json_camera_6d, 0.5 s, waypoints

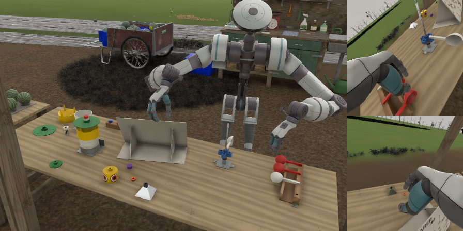R -62 7 1641, 19 97 14, -85 23 -47, 50, tips 21 23 153, 30 93 154, 6 93 154. L 593 185 1760, -3 89 46, 77 -27 58, 24, tips 21 -35 153, 30 -80 154, 6 -80 154. Base. Camera 1085, 1 -89 -45
{"right": {"position": [-0.062, 0.007, 1.641], "rotation": [0.489, 0.026, -0.872, -0.851, 0.232, -0.471], "gripper": 0.050, "thumb": [0.021, 0.023, 0.153], "index": [0.030, 0.093, 0.154], "middle": [0.006, 0.093, 0.154]}, "left": {"position": [0.593, 0.185, 1.760], "rotation": [-0.640, -0.370, 0.674, 0.768, -0.274, 0.579], "gripper": 0.024, "thumb": [0.021, -0.035, 0.153], "index": [0.030, -0.080, 0.154], "middle": [0.006, -0.080, 0.154]}, "base": [0.000, 0.000, 0.000]}

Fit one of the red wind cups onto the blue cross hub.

{"right": {"position": [-0.062, 0.007, 1.641], "rotation": [0.489, 0.028, -0.872, -0.852, 0.231, -0.470], "gripper": 0.050, "thumb": [0.021, 0.023, 0.153], "index": [0.030, 0.093, 0.154], "middle": [0.006, 0.094, 0.154]}, "left": {"position": [0.696, 0.234, 1.748], "rotation": [-0.903, -0.216, 0.372, 0.430, -0.408, 0.806], "gripper": 0.024, "thumb": [0.022, -0.035, 0.153], "index": [0.030, -0.080, 0.154], "middle": [0.006, -0.079, 0.154]}, "base": [0.000, 0.000, 0.000]}
